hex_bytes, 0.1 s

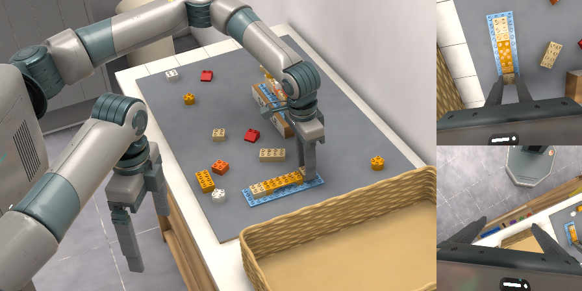R -234 892 914, 0 100 0, 27 0 96, 128. L 72 1149 1356, 0 100 0, -32 0 95, 30. Base. Camera 1931, -8 61 79, 99 13 0

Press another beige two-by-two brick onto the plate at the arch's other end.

80080080080080080000080C805801800800800FF8800800800
